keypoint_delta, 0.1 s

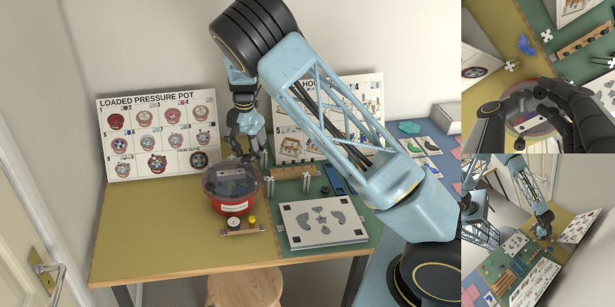R 15 820 996, 0 100 -1, 89 -1 -46, 28, tips 0 -22 176, 30 8 174, 0 29 179, -30 8 174. Camera 974, -3 64 77, 100 4 0

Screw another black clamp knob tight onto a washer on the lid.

R501492498487499482513499521t500495500i500508501m500505499r500509501
